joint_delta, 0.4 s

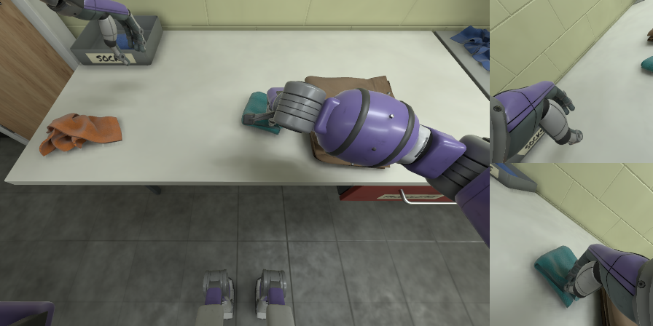R joints 80 36 -71 118 17 -85 72, 520 -74 839, 14 -1 -99, 99 -1 14, 4, tips 15 38 124, 20 55 126, 5 58 126, -14 57 122. L joints 132 56 -109 85 92 -46 9, 629 282 962, 0 0 -100, -94 34 0, 43, tips 15 -18 125, 21 -76 126, 4 -75 126, -12 -76 122. Torso joints 391. Base. Head 0 62. Camera 163 0 1251, 47 0 -88, 0 -100 0

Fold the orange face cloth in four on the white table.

R499500500502500498500536t500482500i501518499m499515499r501517500 L500500500500500500500501t500501500i500500500m500500500r500500500 B500500500
